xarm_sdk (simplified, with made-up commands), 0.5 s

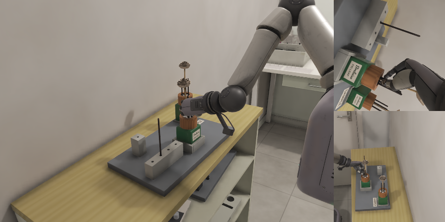R 497 -117 154, 56 -62 -55, 76 64 5, 0, tips 13 31 105, 14 46 105, 5 37 60, -8 34 54. Base. Camera 40 543 548, 58 -69 -43, -78 -62 -5
arm.set_servo_cartesian([496.7, -117.3, 153.6, 175.3, 56.3, 126.2])
arm.set_gripper_position(0)
arm.move_thumb(12.6, 31.4, 104.8)
arm.move_index(13.9, 46.0, 105.4)
arm.move_middle(5.2, 36.7, 60.0)
arm.move_ring(-8.4, 33.7, 53.7)
base.move(0.0, 0.0, 0.0)

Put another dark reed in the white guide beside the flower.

arm.set_servo_cartesian([496.8, -117.4, 153.6, 175.3, 56.2, 126.2])
arm.set_gripper_position(51)
arm.move_thumb(12.4, 27.1, 105.0)
arm.move_index(12.8, 51.3, 105.6)
arm.move_middle(5.2, 36.7, 60.1)
arm.move_ring(-8.3, 33.7, 53.8)
base.move(-0.1, -0.1, 0.0)
